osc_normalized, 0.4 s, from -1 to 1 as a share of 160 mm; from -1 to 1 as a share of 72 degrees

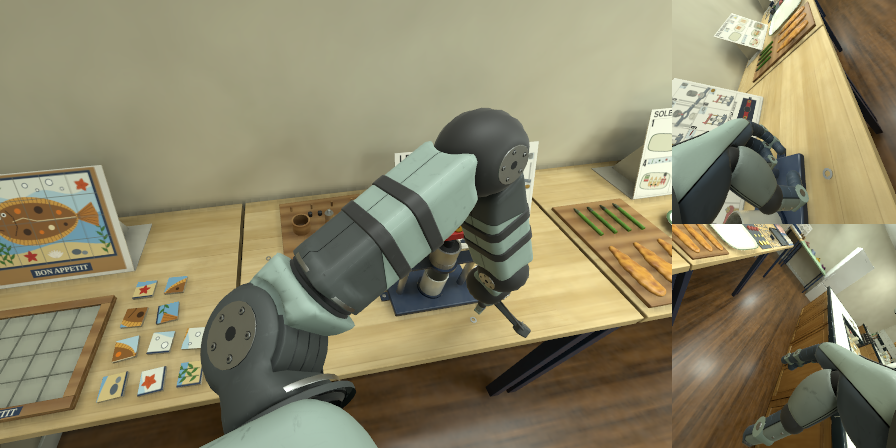R 444 -221 1182, 0 0 -100, 91 -42 0, 81, tips 13 -8 103, 20 86 105, 5 88 106, -9 34 55. L 540 231 935, 0 1 -100, -95 -31 0, 15, tips 14 -20 90, 14 -58 92, 6 -36 62, -8 -34 55. Base. Head 65 46. Camera 89 73 1553, 29 63 -72, 91 -42 0

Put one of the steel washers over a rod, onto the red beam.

[0.000, 0.000, 0.000, 0.000, 0.000, 0.000, -1.00, 0.000, 0.000, 0.000, 0.000, 0.000, 0.000, 0.000, 0.000, 0.000, 0.000, 0.000, 0.000, 0.014, -0.005, -0.223, -0.002, -0.002, -0.029, 0.64, 0.000, 0.000, 0.000, 0.000, 0.000, 0.000, 0.000, 0.000, 0.000, 0.000, 0.000, 0.000, 0.000, 0.000, 0.000, 0.000, 0.000]
